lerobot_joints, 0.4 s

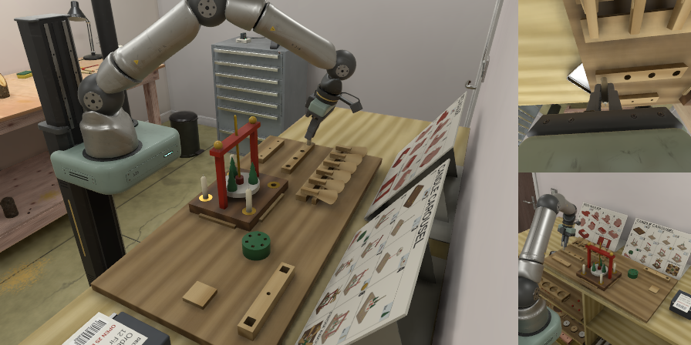R joints -26 49 4 72 8 76 26, 528 307 931, -34 3 -94, 0 -100 -3, 11. Torso joints 518. Base. Camera 903 -687 1381, -42 77 -48, 88 48 -1
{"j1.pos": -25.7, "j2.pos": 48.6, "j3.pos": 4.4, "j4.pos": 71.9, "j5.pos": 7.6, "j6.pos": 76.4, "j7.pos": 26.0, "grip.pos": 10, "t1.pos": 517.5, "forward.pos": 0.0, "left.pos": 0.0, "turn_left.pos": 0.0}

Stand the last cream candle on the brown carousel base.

{"j1.pos": -25.6, "j2.pos": 47.3, "j3.pos": 4.4, "j4.pos": 71.4, "j5.pos": 7.6, "j6.pos": 78.1, "j7.pos": 26.3, "grip.pos": 0, "t1.pos": 517.6, "forward.pos": 0.0, "left.pos": 0.2, "turn_left.pos": 0.0}
